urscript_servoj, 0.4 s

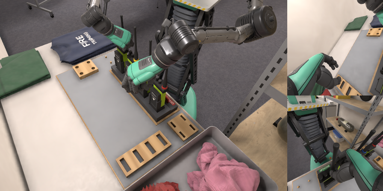R joints 51 25 -60 77 89 -105 -57, 365 -95 233, -36 -34 -87, -44 88 -17, 13, tips 15 31 124, 24 58 126, 6 58 126, -10 40 65, -21 39 59. L joints 48 33 -35 79 64 -73 -23, 582 178 313, 0 -2 -100, -70 71 -1, 30, tips 15 -24 124, 24 -69 126, 7 -69 125, -10 -40 66, -22 -39 59. Torso joints 455. Base. Camera 888 441 786, -48 -39 -79, -63 78 0
servoj([0.8948, 0.4315, -1.0478, 1.3474, 1.5575, -1.8316, -0.9949]) # right
rq_move(221) # right
set_thumb([0.015, 0.031, 0.124]) # right
set_index([0.024, 0.058, 0.126]) # right
set_middle([0.006, 0.058, 0.126]) # right
set_ring([-0.010, 0.040, 0.065]) # right
set_little([-0.021, 0.039, 0.059]) # right
servoj([0.8425, 0.5768, -0.6060, 1.3765, 1.1233, -1.2655, -0.3996]) # left
rq_move(176) # left
set_thumb([0.015, -0.024, 0.124]) # left
set_index([0.024, -0.069, 0.126]) # left
set_middle([0.007, -0.069, 0.125]) # left
set_ring([-0.010, -0.040, 0.066]) # left
set_little([-0.022, -0.039, 0.059]) # left
set_torso([0.455])
set_base([0.000, 0.000, 0.0000])

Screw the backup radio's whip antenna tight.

servoj([0.8058, 0.5387, -0.9562, 1.4637, 1.5654, -1.6856, -0.7469]) # right
rq_move(255) # right
set_thumb([0.016, 0.045, 0.120]) # right
set_index([0.023, 0.053, 0.124]) # right
set_middle([0.006, 0.052, 0.123]) # right
set_ring([-0.010, 0.040, 0.061]) # right
set_little([-0.021, 0.040, 0.055]) # right
servoj([0.8419, 0.5767, -0.6063, 1.3797, 1.1221, -1.2657, -0.3967]) # left
set_index([0.024, -0.070, 0.126]) # left
set_middle([0.006, -0.069, 0.125]) # left
set_ring([-0.010, -0.040, 0.065]) # left
set_little([-0.021, -0.039, 0.059]) # left
set_base([0.000, 0.000, -0.0003])
